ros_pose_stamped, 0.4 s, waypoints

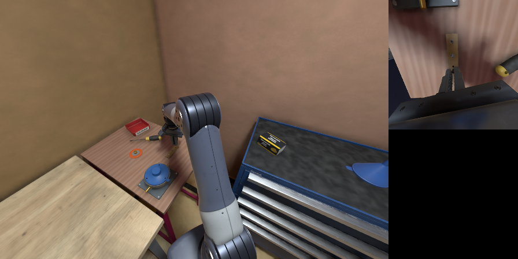R 578 7 48, 1 0 -100, 62 79 0, 8. Base. Camera 20 120 612, 71 -30 -64, -39 -92 0
pose: {position: {x: 0.5779, y: 0.0066, z: 0.0479}, orientation: {x: 0.327, y: 0.945, z: -0.001, w: 0.005}}
gripper: {position: 0.0078}
base: {forward: 0.0000, left: 0.0000, turn_left: 0.000}

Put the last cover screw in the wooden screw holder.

pose: {position: {x: 0.5788, y: 0.0068, z: 0.0406}, orientation: {x: 0.327, y: 0.945, z: 0.000, w: 0.005}}
gripper: {position: 0.0000}
